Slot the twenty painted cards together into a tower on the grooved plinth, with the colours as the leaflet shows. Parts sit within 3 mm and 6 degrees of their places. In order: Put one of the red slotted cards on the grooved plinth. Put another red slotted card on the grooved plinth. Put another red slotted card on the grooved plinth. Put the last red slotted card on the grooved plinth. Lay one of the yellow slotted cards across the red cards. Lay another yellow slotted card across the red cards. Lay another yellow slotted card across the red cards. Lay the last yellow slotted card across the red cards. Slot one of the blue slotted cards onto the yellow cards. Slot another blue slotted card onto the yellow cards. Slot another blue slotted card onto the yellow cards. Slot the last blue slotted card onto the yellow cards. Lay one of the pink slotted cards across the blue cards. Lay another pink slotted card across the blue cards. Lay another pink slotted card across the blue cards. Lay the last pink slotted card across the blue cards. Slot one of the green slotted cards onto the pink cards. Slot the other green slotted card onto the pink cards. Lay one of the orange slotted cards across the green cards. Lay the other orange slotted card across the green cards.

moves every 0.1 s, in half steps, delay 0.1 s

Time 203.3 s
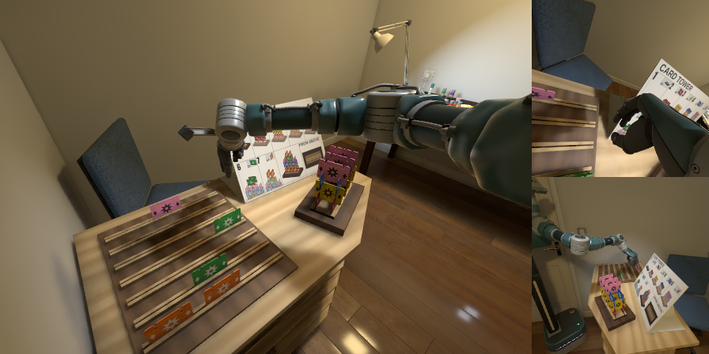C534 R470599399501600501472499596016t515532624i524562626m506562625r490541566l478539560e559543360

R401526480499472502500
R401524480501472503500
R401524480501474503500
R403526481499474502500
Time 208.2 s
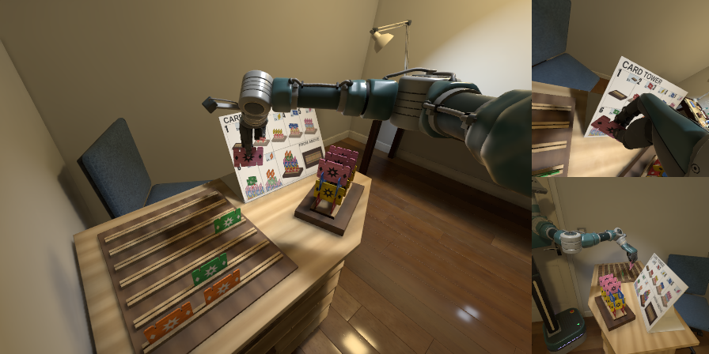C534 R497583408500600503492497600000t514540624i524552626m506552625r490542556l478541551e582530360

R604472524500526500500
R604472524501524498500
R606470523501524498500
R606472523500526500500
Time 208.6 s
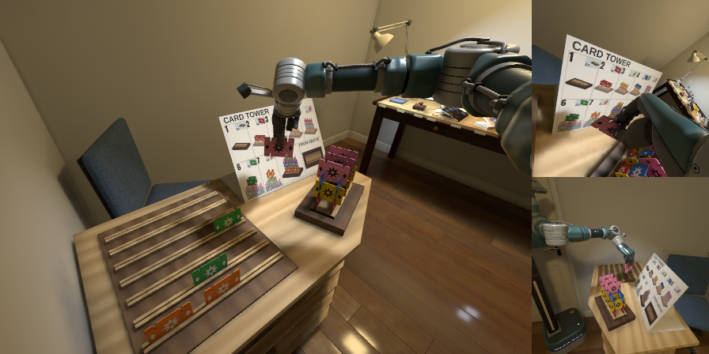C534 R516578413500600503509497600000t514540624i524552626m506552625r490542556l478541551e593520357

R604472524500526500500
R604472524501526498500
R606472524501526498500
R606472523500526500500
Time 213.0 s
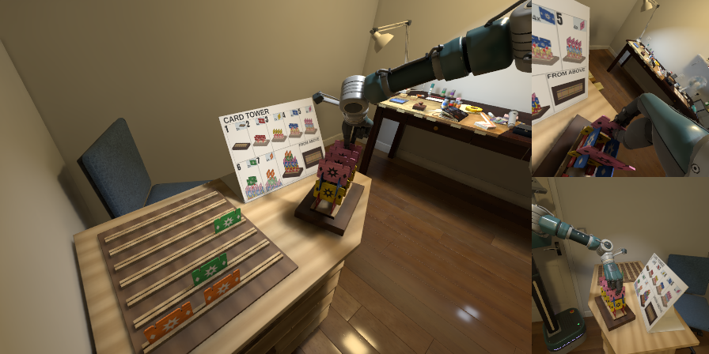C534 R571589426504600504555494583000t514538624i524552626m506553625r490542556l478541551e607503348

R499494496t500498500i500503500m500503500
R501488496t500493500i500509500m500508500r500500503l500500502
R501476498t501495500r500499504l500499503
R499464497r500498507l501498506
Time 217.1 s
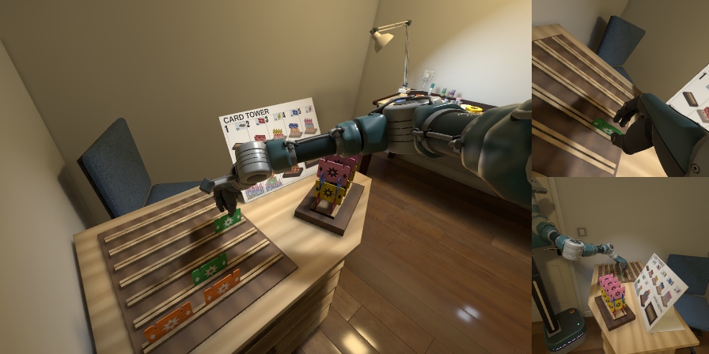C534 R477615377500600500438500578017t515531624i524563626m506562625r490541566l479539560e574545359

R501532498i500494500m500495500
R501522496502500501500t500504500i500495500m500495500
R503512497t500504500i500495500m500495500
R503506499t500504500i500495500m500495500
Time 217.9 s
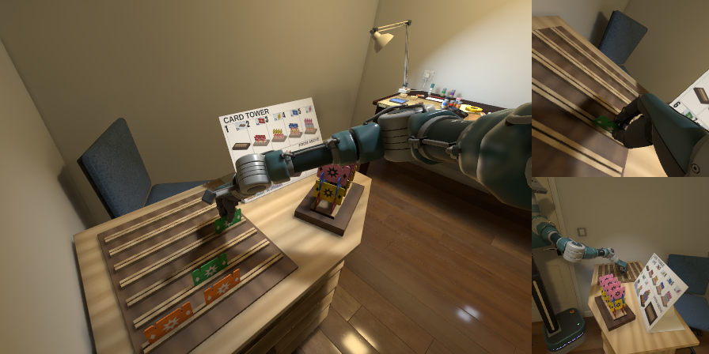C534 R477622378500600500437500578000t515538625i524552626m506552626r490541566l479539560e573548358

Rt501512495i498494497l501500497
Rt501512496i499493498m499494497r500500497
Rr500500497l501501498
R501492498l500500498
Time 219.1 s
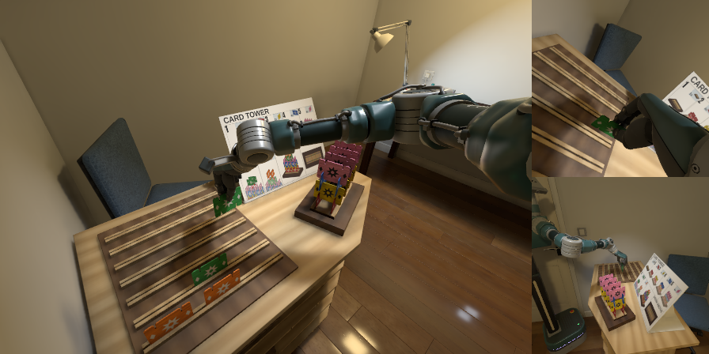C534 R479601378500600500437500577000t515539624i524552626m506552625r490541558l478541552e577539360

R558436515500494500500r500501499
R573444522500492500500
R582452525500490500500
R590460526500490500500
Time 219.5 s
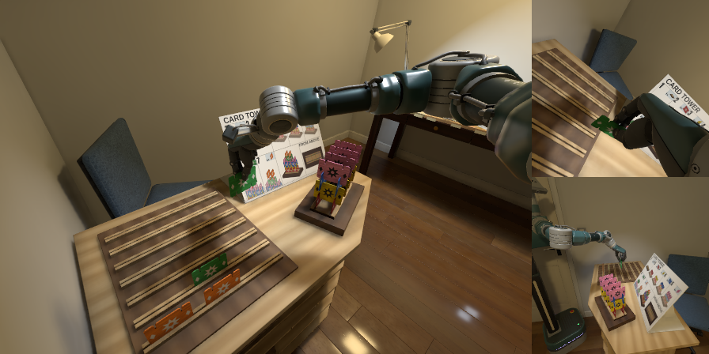C534 R491587382500600501433499575000t515539624i524552626m506552625r490543556l478541551e590524358

R595464525499490502500
R596466528499490502500
R594466527500490500500
R594466527500490500500
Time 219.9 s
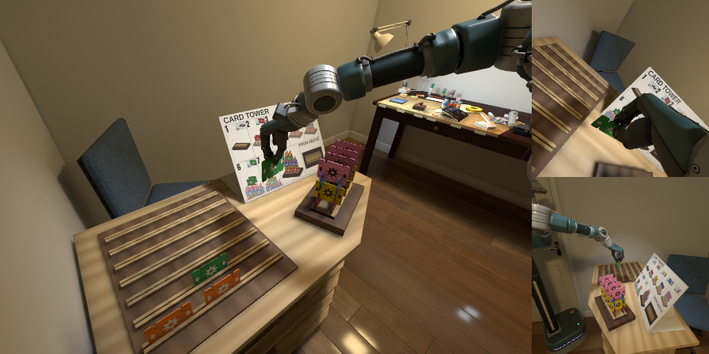C534 R513578389499600501427498568000t515539624i524552626m506552625r490543556l478541551e607497347

R594466527500490500500
R594466529502492501500
R594466529501492503500
R594468529499490502500
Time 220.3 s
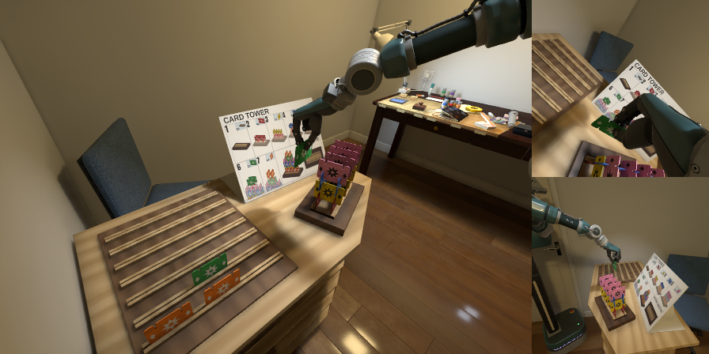C534 R531571395498600502423497564000t515539624i524552626m506552625r490543556l478541551e613488338

R592468526500488500500
R589472525500488500500
R585480524500490500500
R573492522500490500500
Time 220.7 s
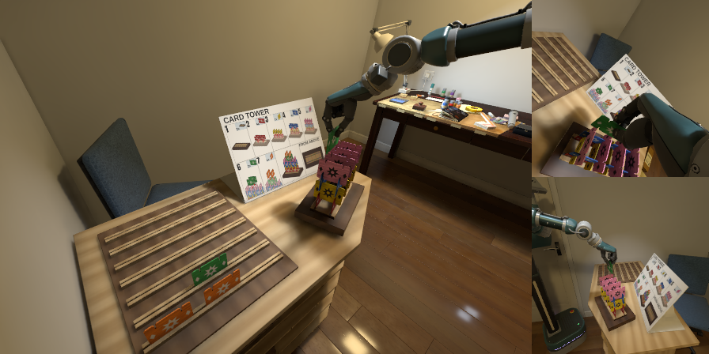C534 R552565402496600502419496558000t515539624i524551626m506552625r490543556l478541551e627495328

R559504518501492498500
R540518513501496498500
R523532508500498500500
R510536501500498500500
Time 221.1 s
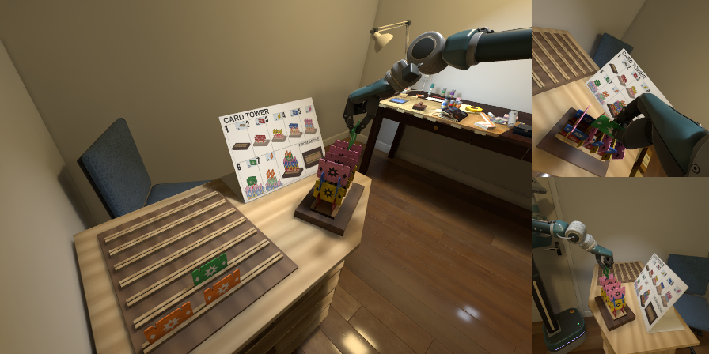C534 R566565406496600503416495553000t515539624i524551626m506552625r490543556l478541551e632502325

R503528499
R499516497
R496506499
hold
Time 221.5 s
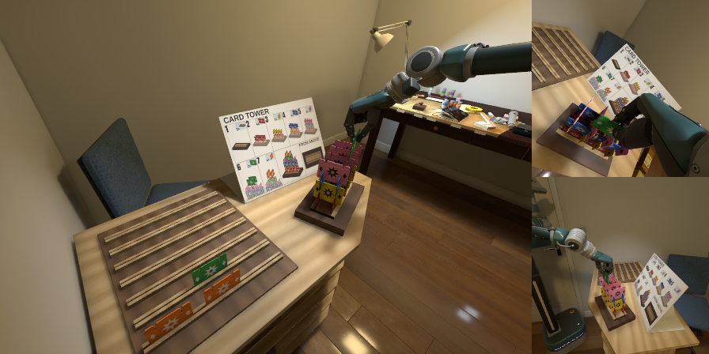C534 R568572407496600502415495553000t515539624i524551626m506552625r490543556l478541551e632505326

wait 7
R497500497
hold
hold
hold
hold
hold
hold
R496498501
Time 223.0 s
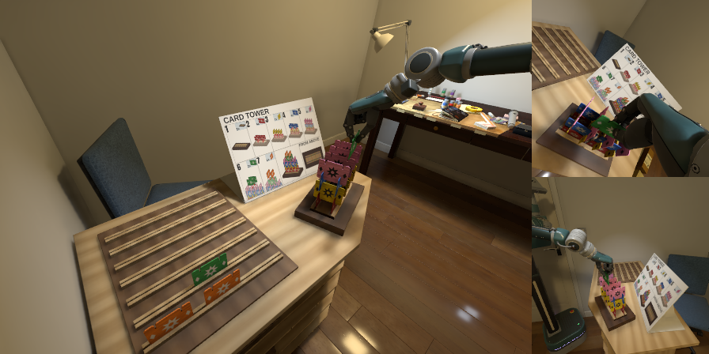C534 R567572407496600502415495553000t515539624i524551626m506552625r490543556l478541551e632505326

R494498504497498501500
R494500504497496501500
R496506501
R499510497
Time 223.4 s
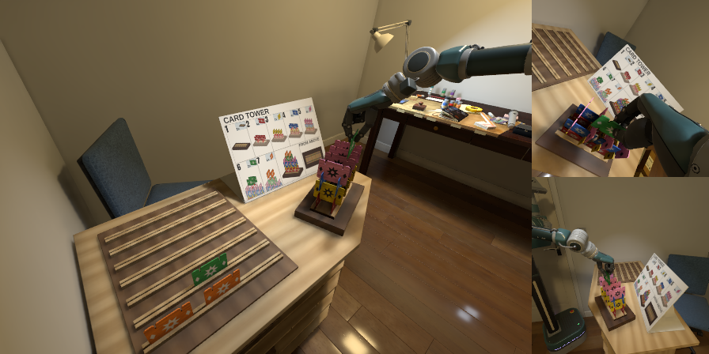C534 R566573408495600501414495551000t515539624i524551626m506552625r490543556l478541551e631506328

R499510497
R499508497
R498508499
R498510499
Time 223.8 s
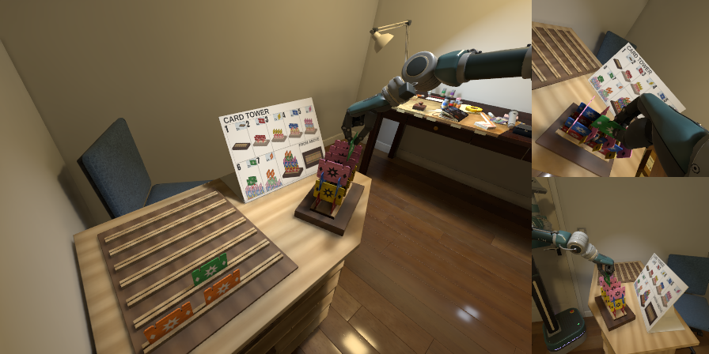C534 R567575408495600501414495551000t515539624i524551626m506552625r490543556l478541551e631507328

R499510497
R497510497500502500500
R497510497500504500500
R497510497500504500500
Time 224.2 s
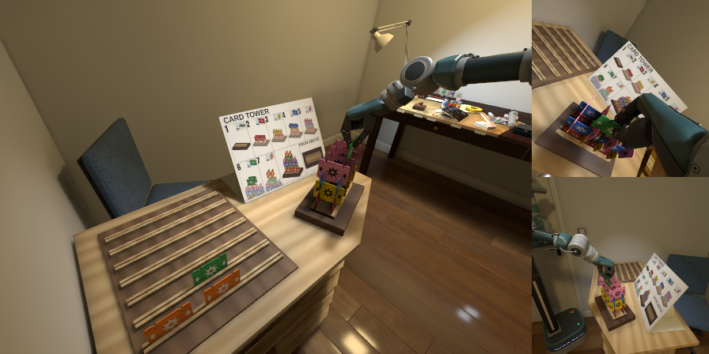C534 R566577408495600501415495553000t515539624i524551626m506552625r490543556l478541551e631508328

R499510497500504500500
R499508497500504500500
R499506497
hold
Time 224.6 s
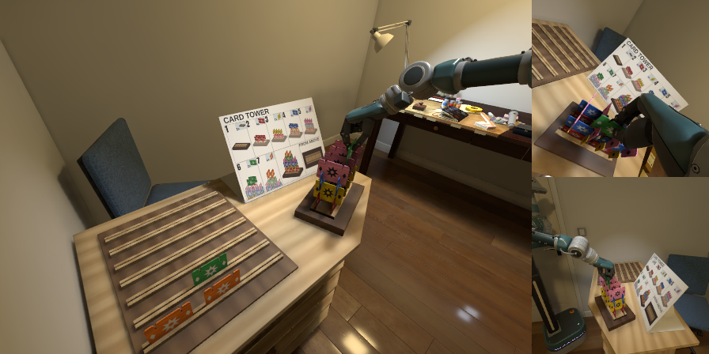C534 R567579408495600501416495555000t515539624i524551626m506552625r490543556l478541551e631508328

hold
hold
hold
Rt501506498i499497499m500497499
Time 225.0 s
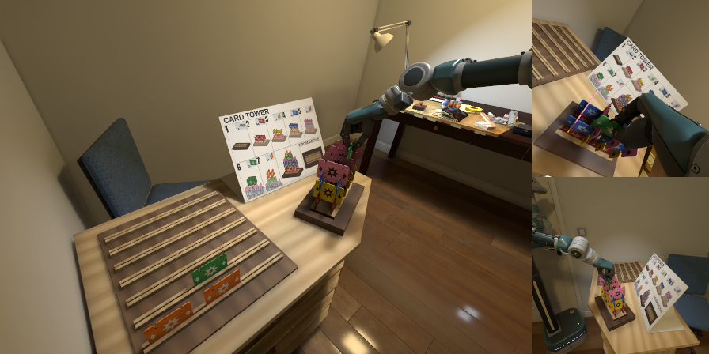C534 R566579408495600501416495555000t515539624i524551626m506552625r490543556l478541551e631508328

Rt501500500i500499500m500499500
R498496499t500499500i500501500m500501500
Rt500499500i500502500m500502500
R497496497t500498500i500503500m500503500
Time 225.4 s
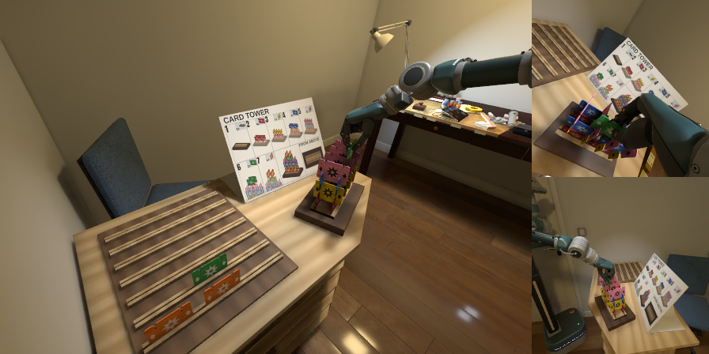C534 R566579408495600501416495555001t515537624i524553626m506554625r490543556l478541551e631508328

R497494497t500498500i500503500m500503500
R499488497t500493500i500509500m500508500r500499502l500500502
R499476497t500495500r500498506l500499503
R497464497l501497504
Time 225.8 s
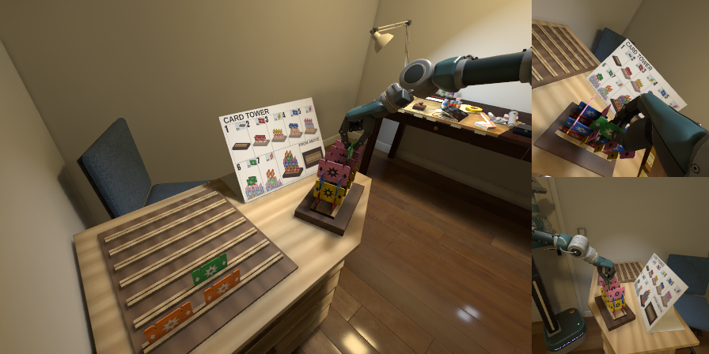C534 R566577408495600501416495555010t515533624i524559626m506559625r490542557l478541552e631507328

R495454496r500499503l501498505
R487458489501502498500r500500502l500500503
R475472479r500500502l500500503
R459490470500504500500i499500500
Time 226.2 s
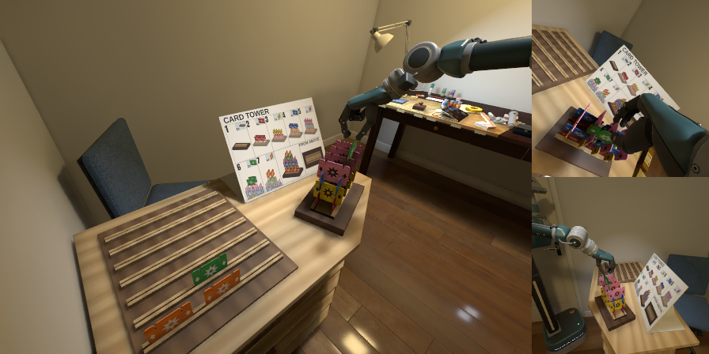C534 R565569406496600502417495555016t515531624i524563626m506562625r490541562l478540557e631504326

R444504458500506500500r500500502l500500502
R432514450500506500500r500500502
R424526443499508497500
R421532438499508497500l501500501
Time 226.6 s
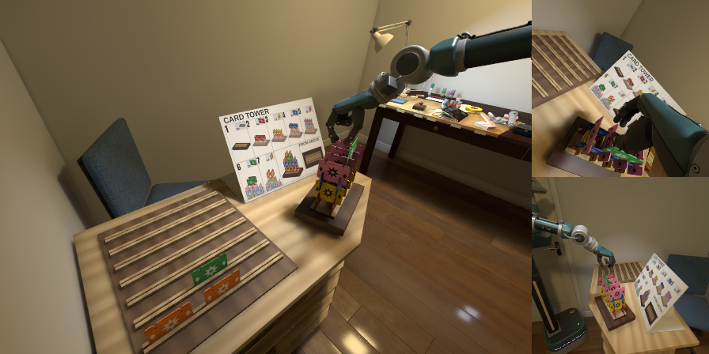C534 R550571396497600501420496559016t515531624i523563626m506562625r490541565l478539559e626493328

R420534438500508500500r500500501
R418536437500508500500
R416540434498508499500
R414540434497508501500
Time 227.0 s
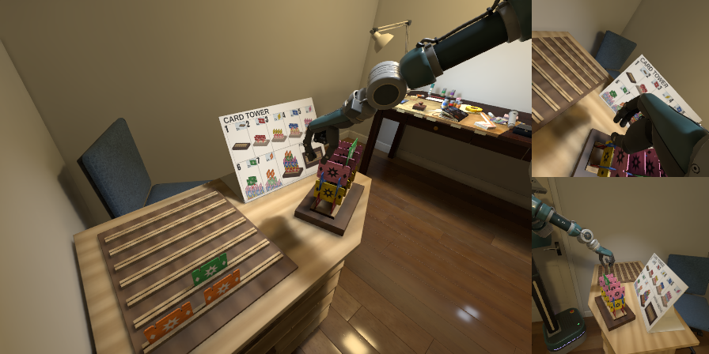C534 R535578384498600501422498563016t515531624i523563626m506562625r490541566l479539560e614481333

R419534439499508502500
R423532441500508500500
R420534438503508499500
R418534437503508499500
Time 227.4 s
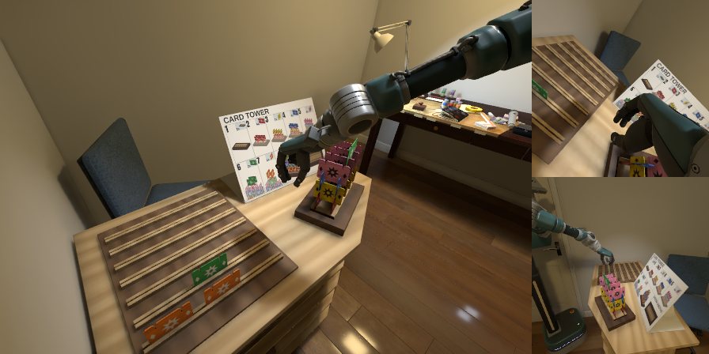C534 R517586371498600500426498568016t515531624i523563626m506562625r490541566l479539560e610497344

R419536439501508498500
R421536440501508498500
R421536438500506500500
R421536438500506500500
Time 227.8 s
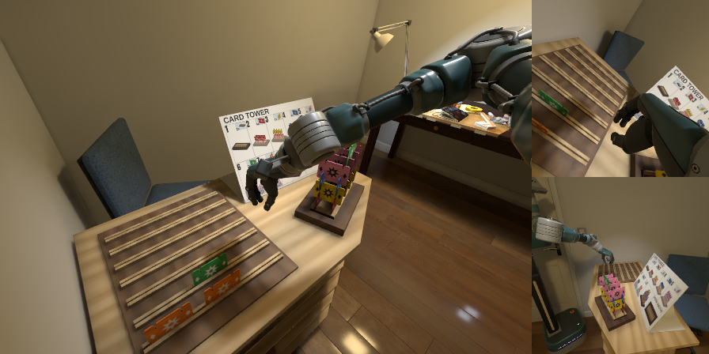C534 R497595356499600501431499572016t515531624i523563626m506562625r490541566l479539560e592522358

R421534438501508498500
R423536439501508498500
R427538442500506500500
R435538449500506500500
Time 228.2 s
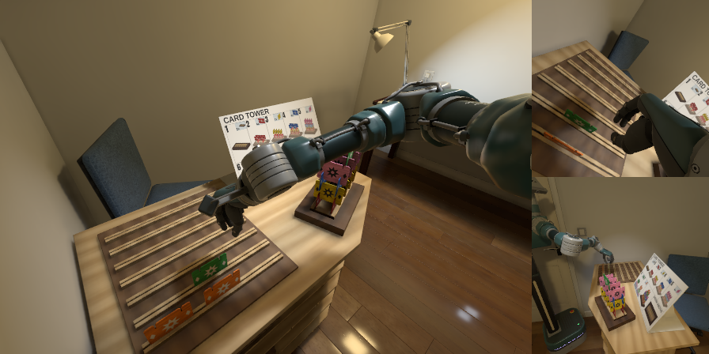C534 R482602345500600500435500576016t515531624i523563626m506562625r490541566l479539560e576539360

R449538458500506500500
R466536470
R484534484
R496526492
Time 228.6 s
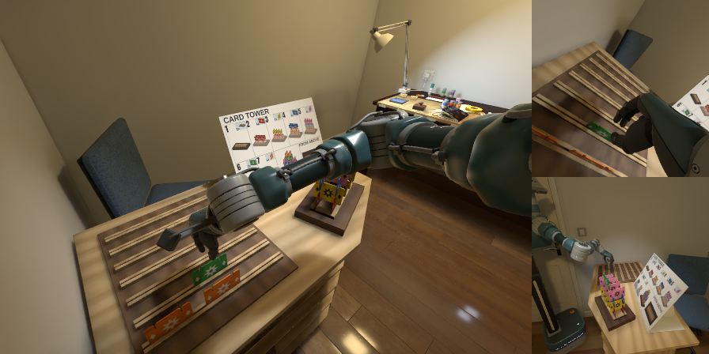C534 R471612337501600500437501578016t515531624i523563626m506562625r490541566l479539560e561553356

R501514496
hold
R501500498
hold
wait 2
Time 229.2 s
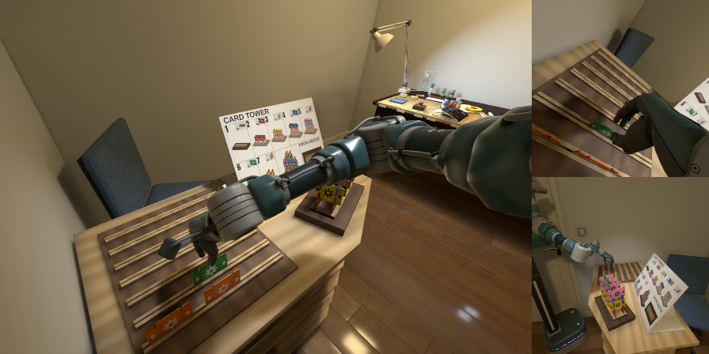C534 R471614337500600500437500578016t515531624i523563626m506562625r490541566l479539560e561554356

R501506496
R501518496502502501500
R503526497t500505500i500494500m500495500
R503528497
R501524498t500505500i500493500m500495500
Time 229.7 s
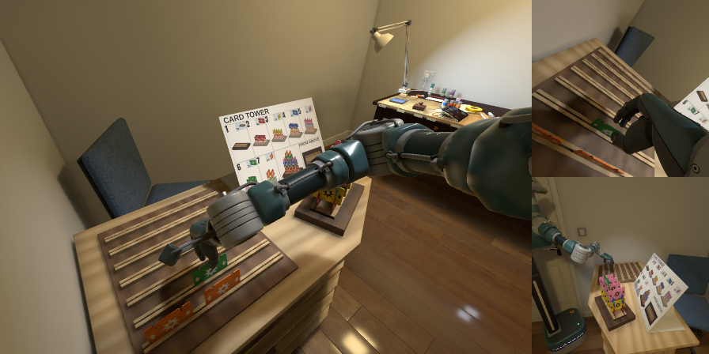C534 R471617337500600500438500578015t515532624i523562626m506562625r490541566l479539560e560556355

R501518496t500505500i500493500m500495500
R501512496t500504500i500493500m500495500
R501506498t500505500m500495500
R501502498t500501500m500499500
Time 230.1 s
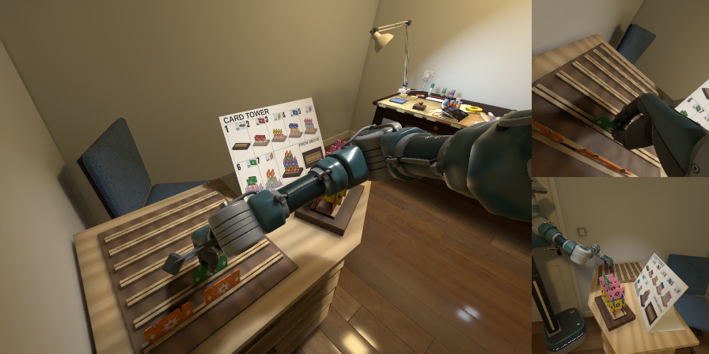C534 R471622337500600500438500578001t515538625i524553626m506555626r490541566l479539560e560558355

Rt500506498i499495498m500498498r500500499l500500499
Rt501511496i498493497m500497497r500500497l500500497
R501502498t501514495i498492497m500495497
Rt501513495r500500497
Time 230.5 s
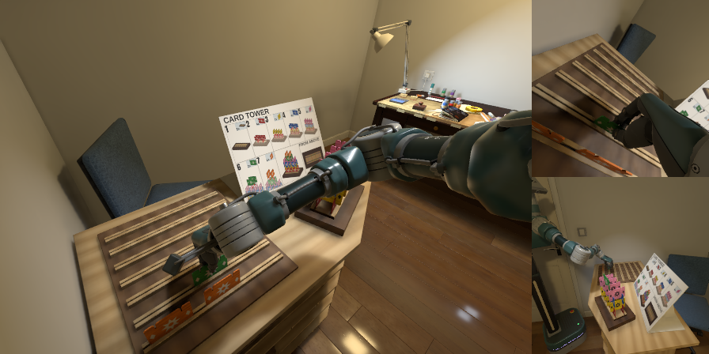C534 R471622337500600501438500578000t515539625i524552626m506553625r490541565l479539559e560558354

Rt501513495m500495498r500500497l501500498
Rl501501498
R501492496i498492497r500500497l501501498
R501476496r500500497l500500498
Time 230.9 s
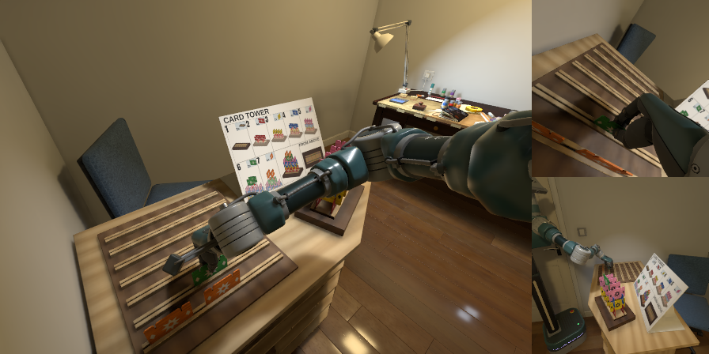C534 R471622337500600501438500578000t515539624i524551626m507552624r491540561l479540556e560558354

R501454498
R501436498r499501497l500500498
R507426504
R515424511500498500500
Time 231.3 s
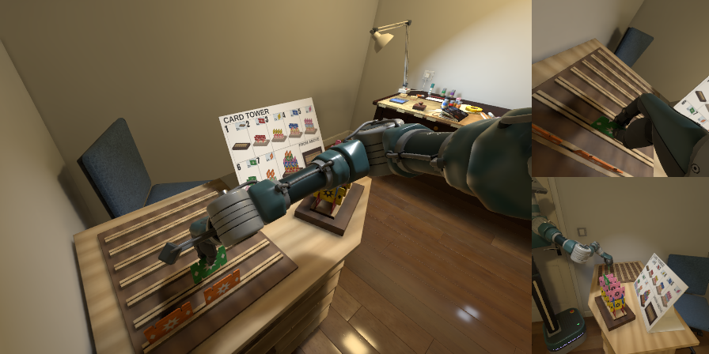C534 R471614337500600501438499578000t515539624i524551626m507552625r490541558l479540554e561555356

R528426524500496500500r500501499l500501498
R542432537500494500500
R560442549500494500500
R569450559500492500500r500501499l500501499
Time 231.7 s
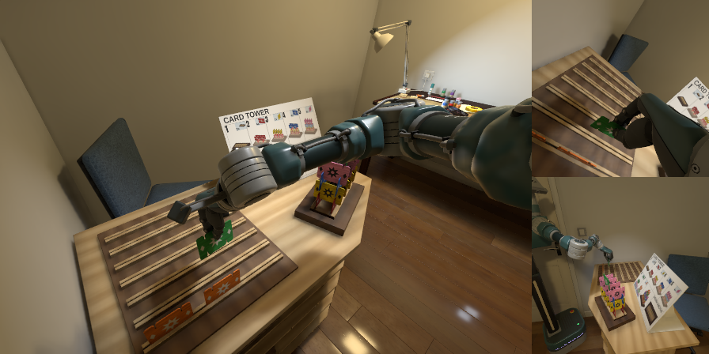C534 R479596344499600501435499576000t515539624i524551626m507552625r490542557l478541551e574540360

R575458565500490500500
R577462567500492500500
R577464567500492500500
R577464567500490500500
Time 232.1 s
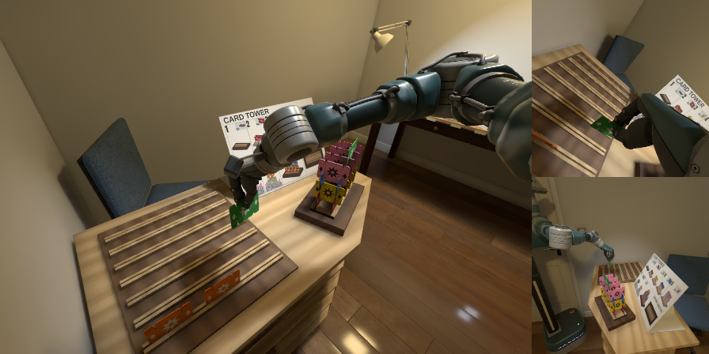C534 R495587359499600501431499572000t515539624i524551626m507552625r490543556l478542551e595518357

R579464568500490500500
R579464568500492500500
R579466568500492500500
R577466568499492502500
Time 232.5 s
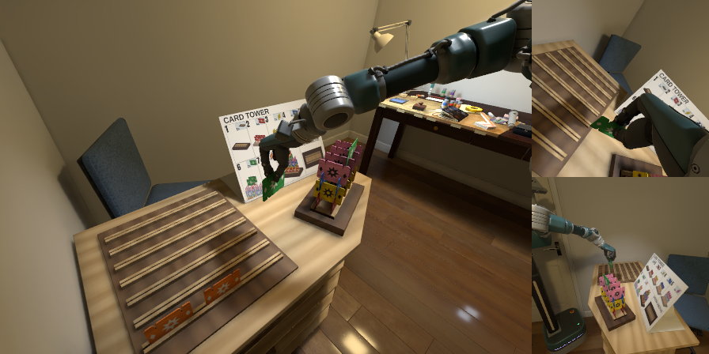C534 R512580375499600501426499567000t515539624i524551626m507552625r490543556l478542551e608497346

R577464568501492503500
R576464569502492501500
R575464571502490501500
R576464569502490501500
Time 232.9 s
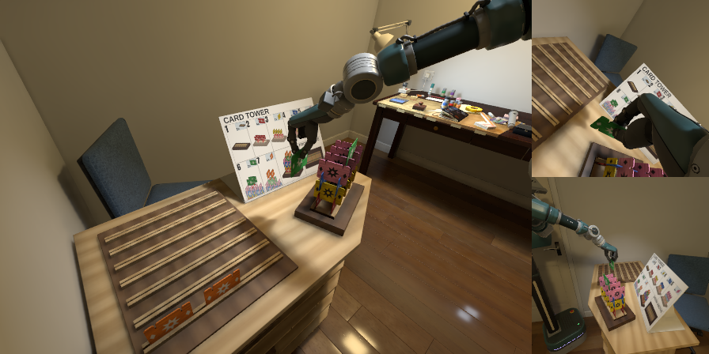C534 R529572390498600502422497562000t515539624i524551626m507552625r490543556l478542550e614486337

R577468568500490500500
R575470565500490500500
R567478560500490500500
R558490553500492500500
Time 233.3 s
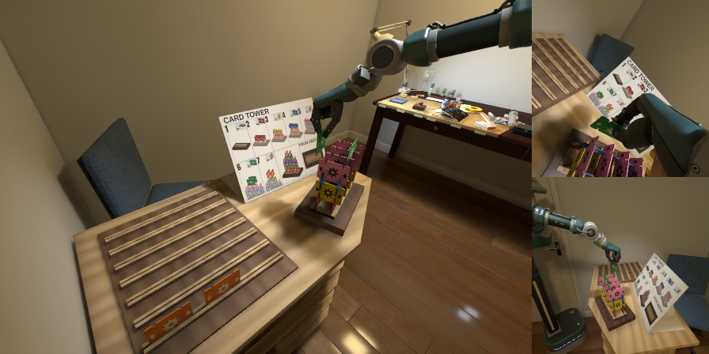C534 R544566404497600502418496557000t515539624i524551626m507552625r490543556l478542550e621494334

R544504540500494500500
R529520526503496499500
R516528514503498499500
R505526504
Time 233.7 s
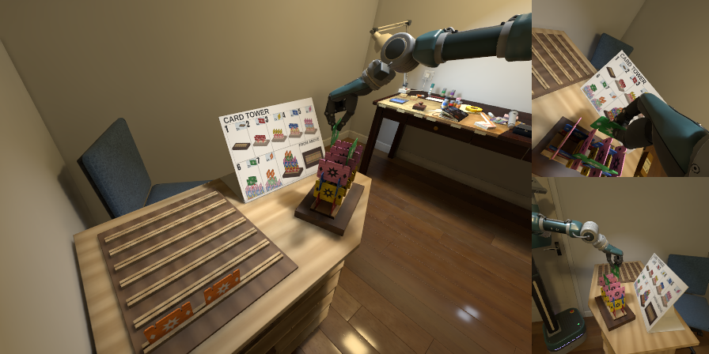C534 R555567414497600502415496553000t515539624i524551626m507552625r490543556l478542550e623503335

R499518497
hold
R499500497
hold
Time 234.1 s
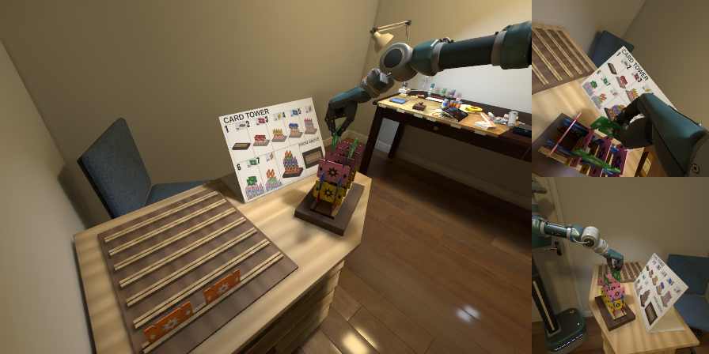C534 R555571414497600503415496553000t515539624i524551626m507552625r490543556l478542550e623503336

hold
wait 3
R499500496499504502500
R503504492501512504500
R503506491503514505500
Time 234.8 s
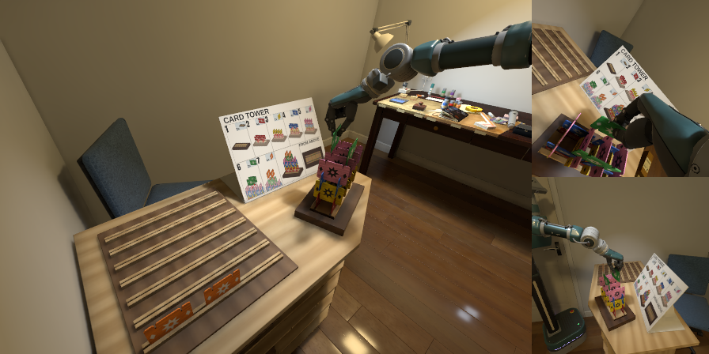C534 R556571414495600503418495556000t515539624i524551626m507552625r490543556l478542550e624503335

R501508492501508503500
R501510496
R498512499
R498510499
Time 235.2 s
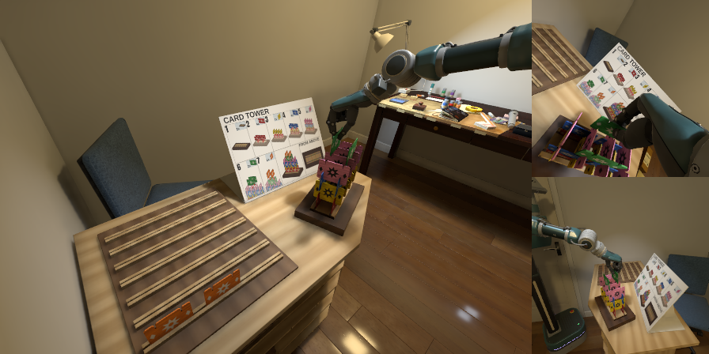C534 R556573414494600503420493559000t515539624i524551626m507552625r490543556l478542550e624502334

R499508497
R499508496
R497510495
R497510497
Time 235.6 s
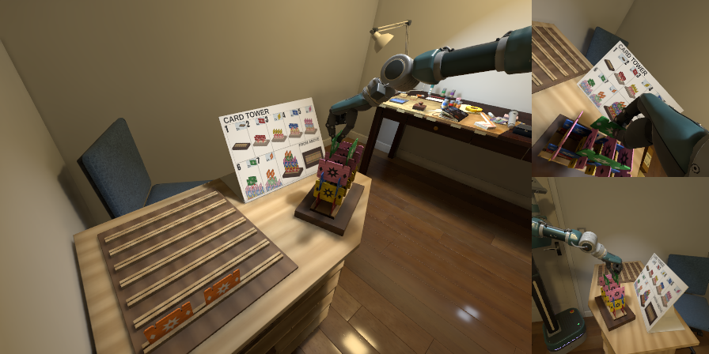C534 R556576413494600503420493559000t515539624i524551626m507552625r490543556l478542550e624503335

R498510499
R498510499
R499510497500498500500
R499508497
